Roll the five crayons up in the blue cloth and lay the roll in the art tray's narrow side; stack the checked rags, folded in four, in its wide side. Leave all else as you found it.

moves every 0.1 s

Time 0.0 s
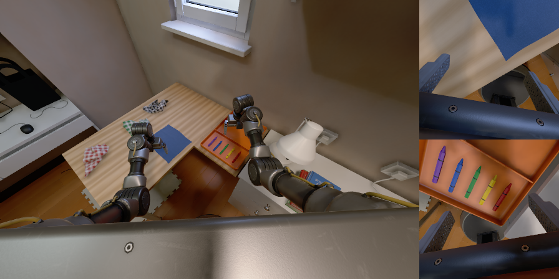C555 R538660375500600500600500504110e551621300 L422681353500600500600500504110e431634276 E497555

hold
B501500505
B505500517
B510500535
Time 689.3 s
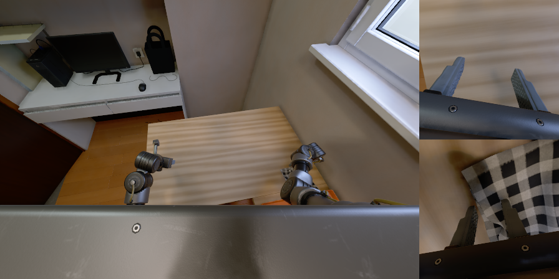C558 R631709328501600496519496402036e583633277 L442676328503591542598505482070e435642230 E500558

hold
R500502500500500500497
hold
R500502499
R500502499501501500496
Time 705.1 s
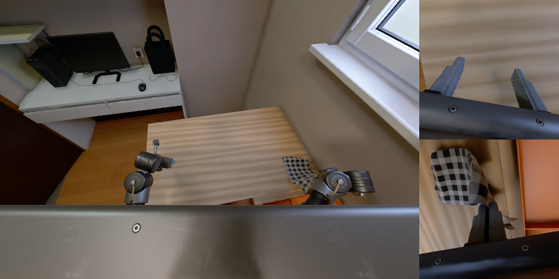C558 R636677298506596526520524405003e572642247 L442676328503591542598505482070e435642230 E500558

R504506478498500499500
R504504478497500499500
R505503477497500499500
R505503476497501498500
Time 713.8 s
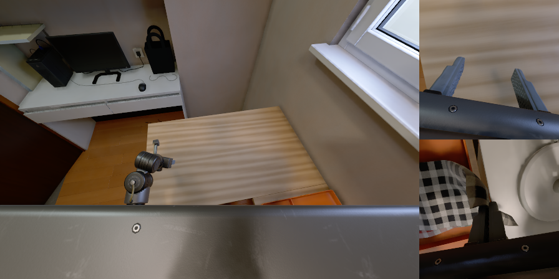C558 R648678212523597488519484403003e564640217 L442676328503591542598505482070e435642230 E500558

R498497519502505498500
R498497519502504498500
R498497519502504498500e501497489
R498498516502504498500
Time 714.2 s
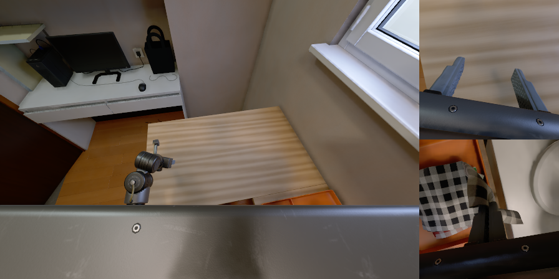C558 R647676220525596489512486402003e563639213 L442676328503591542598505482070e435642230 E500558

R499498512
hold
R500499502
R500500501501501500500
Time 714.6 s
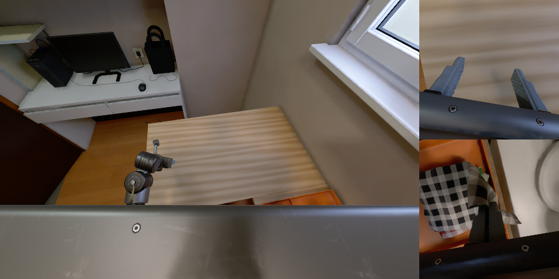C558 R647676222525596490511486402003e564638211 L442676328503591542598505482070e435642230 E500558

hold
hold
hold
hold
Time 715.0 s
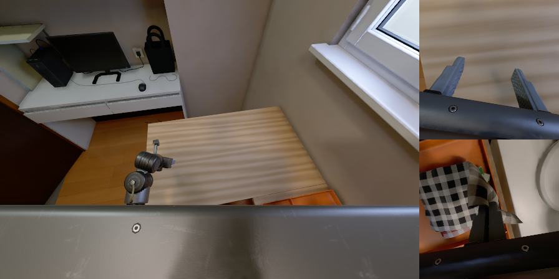C558 R647676223525596490510487401003e564638212 L442676328503591542598505482070e435642230 E500558

hold
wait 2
R500499503
R500498508499501499500
R500497515
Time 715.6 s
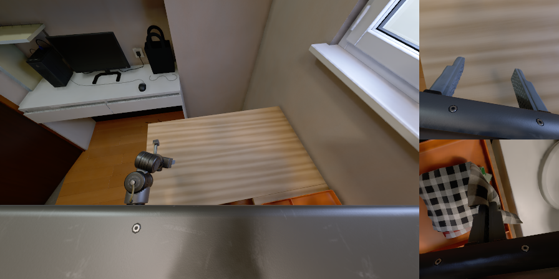C558 R647676225526596489509486401003e564638210 L442676328503591542598505482070e435642230 E500558

R500497519500501499500
R500497522501502499500
R500498522
R500499520499502500500
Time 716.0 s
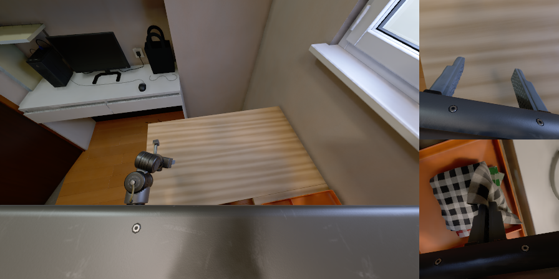C558 R647675233526596488507486401003e569635203 L442676328503591542598505482070e435642230 E500558

R500501519498502501500
R501502517497501501500
R501504517497501502500
R501505516496501502500
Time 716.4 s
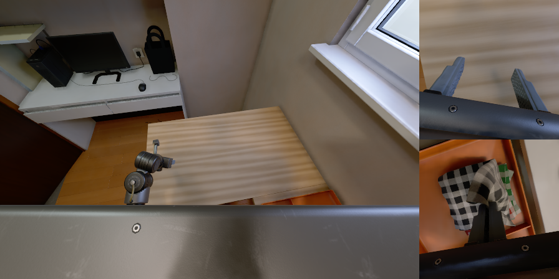C558 R648676240524595483505481402003e579632199 L442676328503591542598505482070e435642230 E500558

R501505515496501502500
R500507515495501502500
R500508515494502502500
R501509514494501503500
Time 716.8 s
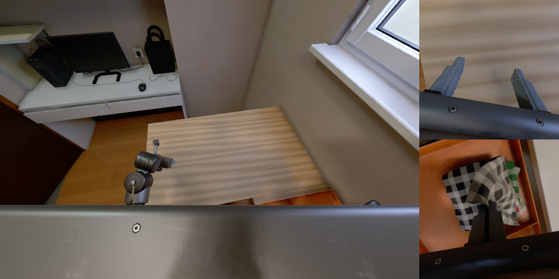C558 R648679246522594475504473404003e590630200 L442676328503591542598505482070e435642230 E500558

R501509513494501503500
R500509510494501503500
R500506507495501502500
R499503504
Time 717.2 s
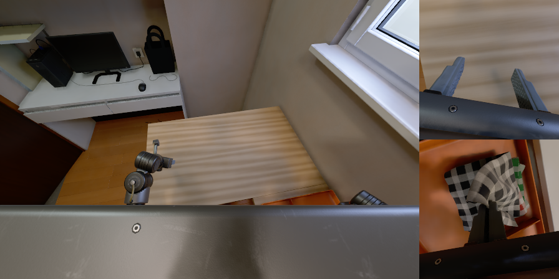C558 R648682250518593468504467406003e597630204 L442676328503591542598505482070e434642230 E500558

hold
hold
hold
hold
R501501501498500500500
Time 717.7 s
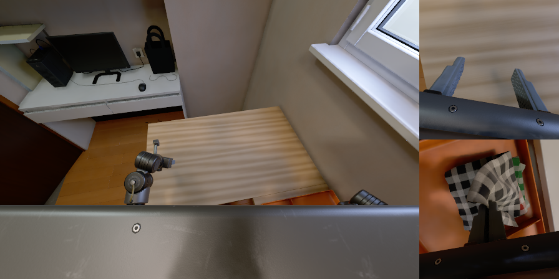C558 R648682250518593468504467406003e597630205 L442676328503591542598505482070e435642230 E500558

R501503501495500499500
R500506503494500499500
R500508504493501500500
R500509507493501500500
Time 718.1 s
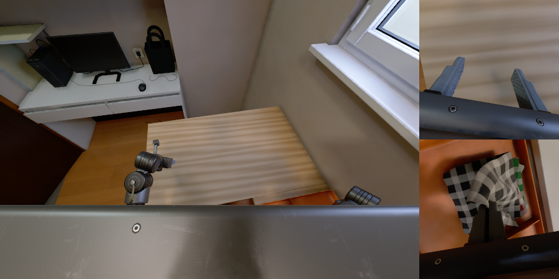C558 R648684251519591462503461408003e602629207 L442676328503591542598505482070e435642230 E500558

R501510507492501499500
R500510506492500499500
R500509505492500499500
R499510505493501499500
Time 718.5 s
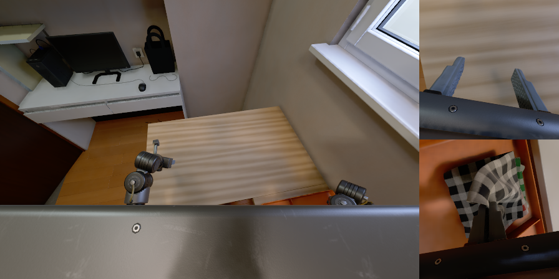C558 R648688253519585452502450413003e607628213 L442676328503591542598505482070e435642230 E500558

R500510504493501499500
R500510503493500499500
R500510503492500499500
R499511503493501499500
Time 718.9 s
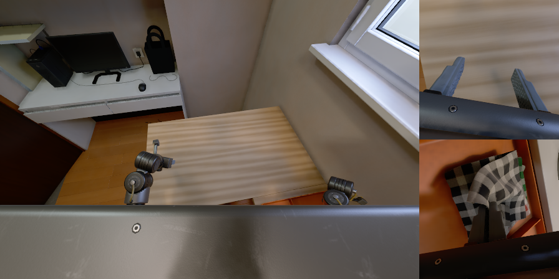C558 R648693255520579442500440420003e610629220 L442676328503591542598505482070e435642230 E500558

R499509503493501499500
R500506502494500499500
R501503501495500499500
R500502500
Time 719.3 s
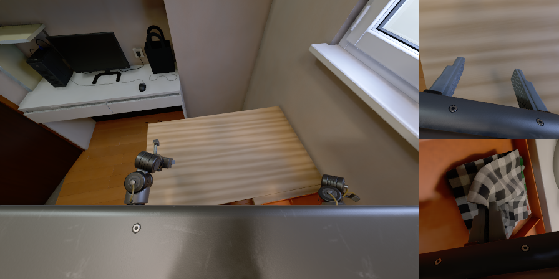C558 R648696256521573435499433425003e611629225 L442676328503591542598505482070e435642230 E500558

hold
hold
hold
R500501500500500500510
R500501500500500500507
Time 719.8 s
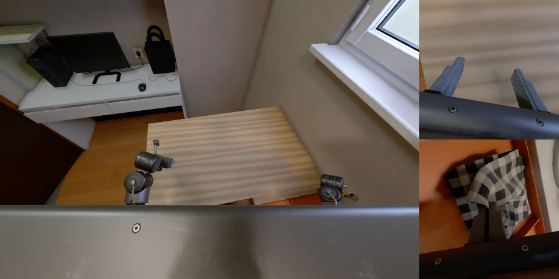C558 R648696256521572434499433426003e611629226 L442676328503591542598505482070e435642230 E500558

R500502501
R500502502500500500507
R499502502
R499502503500500500506
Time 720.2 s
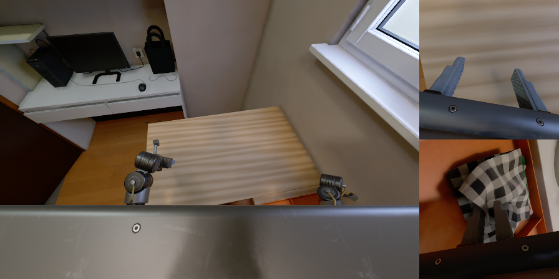C558 R648697256521572434499433426015e611630227 L442676328503591542598505482070e435642230 E500558

R500502503
R500501503
R499500504
R499498505
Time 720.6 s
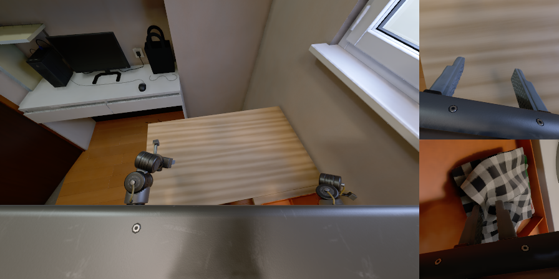C558 R648698258521572434499433426020e611630228 L442676328503591542598505482070e435642230 E500558

R499496506501500500500
R498494507501500500503
R497493508501500500500
R497493508501500501500
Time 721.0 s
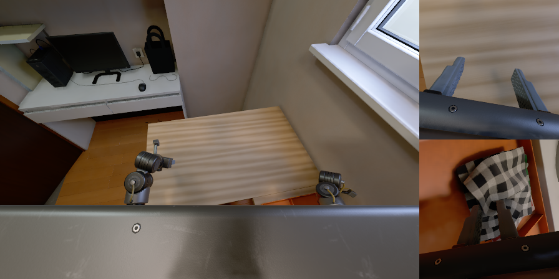C558 R647696261521573435499434425023e612630229 L442676328503591542598505482070e435642230 E500558

R498492507501500501500
R498492506502500500504
R498490506505499500500
R497489505508499500500
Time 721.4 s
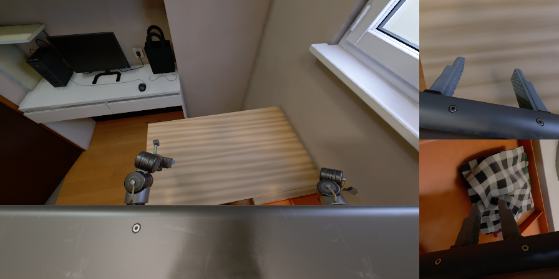C558 R646693263521575437499436423027e612629228 L442676328503591542598505482070e435642230 E500558

R496486504510498501500
R496485504511498501505
R496485505512498500500
R496486505512498500500
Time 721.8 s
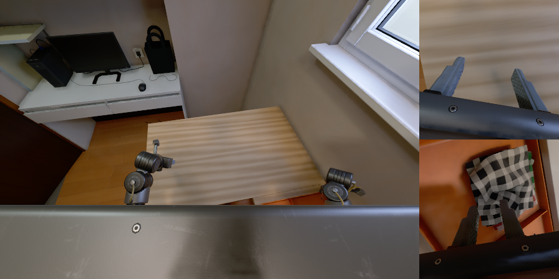C558 R645686266522585451502450414032e611628221 L442676328503591542598505482070e435642230 E500558

R497489504511498500500
R498493503509499500500
R498497501
R500499500502500500503
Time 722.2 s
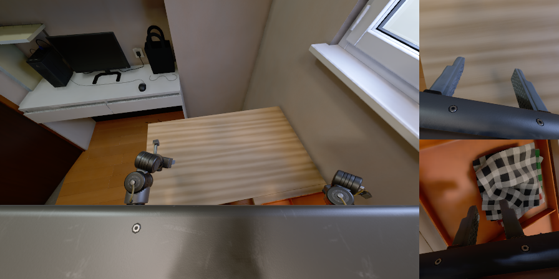C558 R644683267522590462503461408032e608629216 L442676328503591542598505482070e435642230 E500558

R500500500
hold
hold
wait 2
R499500499502502500500
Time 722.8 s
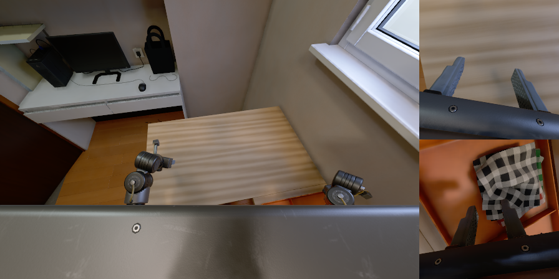C558 R644683267522590463504461408035e608629216 L442676328503591542598505482070e435642230 E500558

R498500497504505499497
R497500495507508499500
R496500493508509498500
R494500491509509498500
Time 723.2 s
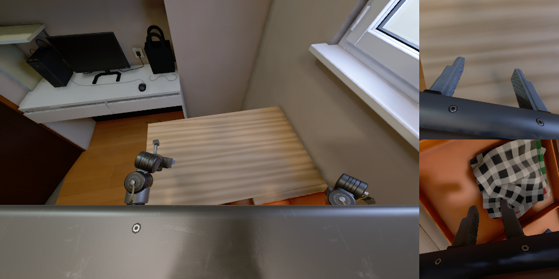C558 R643683265520593469494469405032e604630213 L442676328503591542598505482070e435642230 E500558

R494500490509510498500
R494500489510511498500
R494500489510511498500
R494500489510511498500
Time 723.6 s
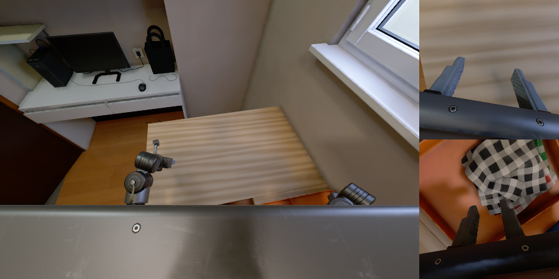C558 R640683261519596479479483404032e595632207 L442676328503591542598505482070e434642230 E500558

R495501490509511498500
R495502490508511500500
R495502490506511502500
R494503489506512503500
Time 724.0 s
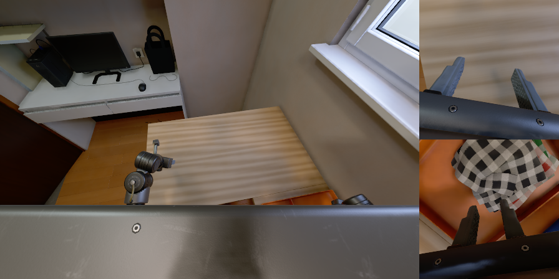C558 R638684257516598487464494407032e584634206 L442676328503591542598505482070e435642230 E500558

R495505489506512502500
R495506489506512502500
R495506489505512503500
R495506490505511503500
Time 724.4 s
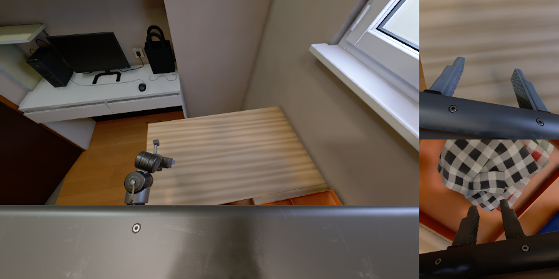C558 R636686252511599494449500414032e574637210 L442676328503591542598505482070e435642230 E500558

R496506491505510502500
R497505494504509502500
R498503496503508502500
hold
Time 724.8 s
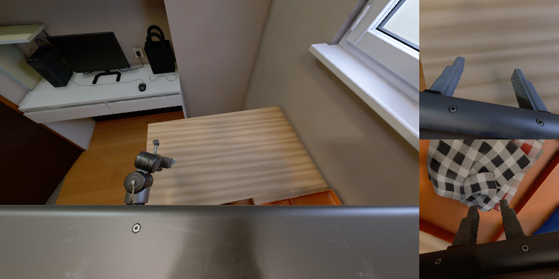C558 R634688249507600499438503422032e569639215 L442676328503591542598505482070e435642230 E500558

hold
hold
R500502499500503501497
R500505498501507502500
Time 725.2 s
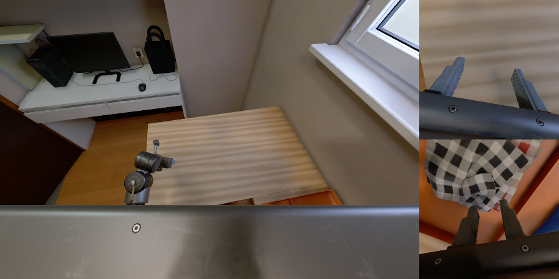C558 R634688249506600499435503424031e569639216 L442676328503591542598505482070e435642230 E500558

R501509497501510503500
R501511497501511503500
R502512497501511503500
R501511498501509503500
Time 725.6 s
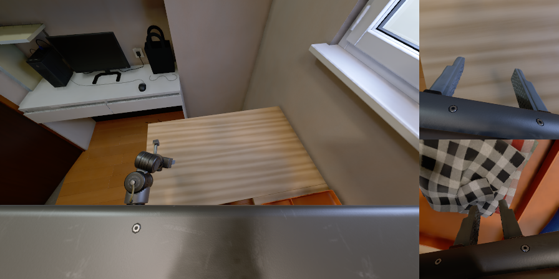C558 R635693248501600500424501435029e568640221 L442676328503591542598505482070e435642230 E500558

R500510498500506502500
R500509499
R500509500500501500500
R500509501500501500500
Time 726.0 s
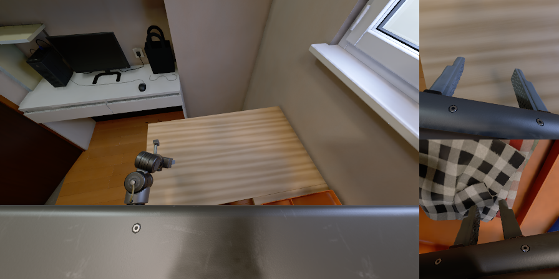C558 R635697248500600501422500438029e568641226 L442676328503591542598505482070e435642230 E500558

R500508500
R500508500
R500506500
R500504500
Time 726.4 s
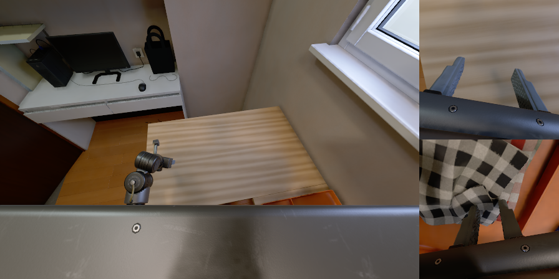C558 R635699248500600500421500438029e567642231 L442676328503591542598505482070e435642230 E500558

hold
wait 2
R500500500500501500496
hold
hold
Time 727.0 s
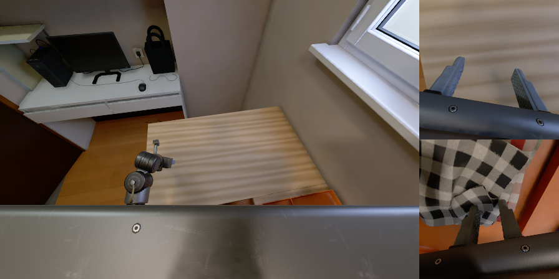C558 R635700248500600500421500439028e567642231 L442676328503591542598505482070e435642230 E500558

hold
R500500500500500500496
hold
hold
hold
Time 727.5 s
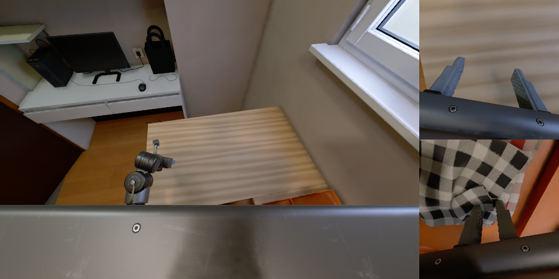C558 R635700248500600500421500439021e567642231 L442676328503591542598505482070e435642230 E500558

R501499501500500500496
hold
R501500500500500500496
R501500500
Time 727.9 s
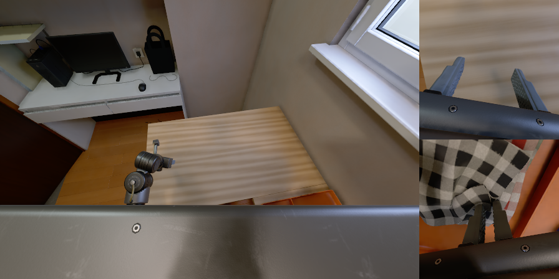C558 R635700248500600500421500439013e567642231 L442676328503591542598505482070e435642230 E500558

R501500501500500500497
R501500501
hold
hold
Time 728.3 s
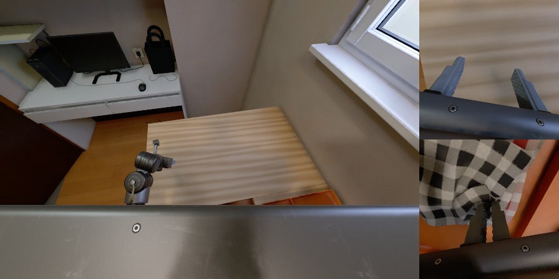C558 R636700248500600500421500439009e567642231 L442676328503591542598505482070e435642230 E500558

R500500500500500500497
hold
R500500500500500500497
hold
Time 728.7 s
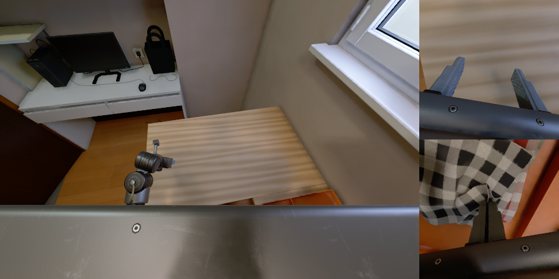C558 R636700248500600500421500439001e567642231 L442676328503591542598505482070e435642230 E500558

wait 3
R500500500500500500506
R500499500
R500498501
R500497501
R500495501
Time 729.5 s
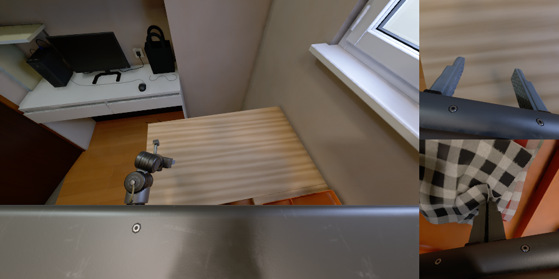C558 R636699248500600500421500439002e568642230 L442676328503591542598505482070e435642230 E500558

R499494501
R499494501
R499496500
R499498501
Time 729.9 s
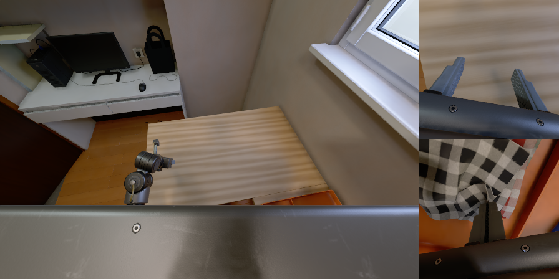C558 R636697249500600500421500439002e569641227 L442676328503591542598505482070e435642230 E500558

R499499501
hold
hold
hold
R500500501500502500500
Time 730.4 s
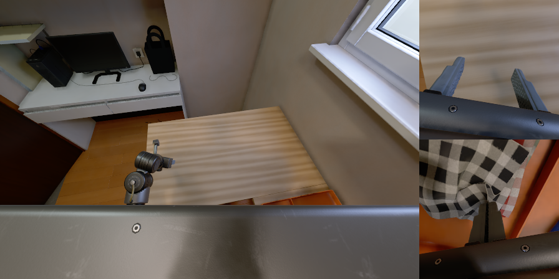C558 R635697249500600500421500439002e569641227 L442676328503591542598505482070e435642230 E500558

R499499502500505500500
R498498504500508500500e505499495
R497497506500509500500e506499494
R497497507500510500500e506499494
